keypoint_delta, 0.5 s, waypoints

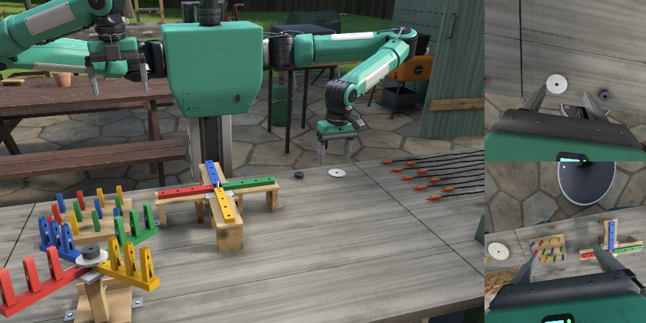R -314 244 922, 1 100 0, 97 -1 24, 110. L 279 503 1033, 0 100 0, -97 0 -23, 74. Base. Camera 566, -1 44 90, 100 1 0

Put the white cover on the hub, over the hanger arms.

R501500500497499499497502499 L519518511498499502498501502 B500500500
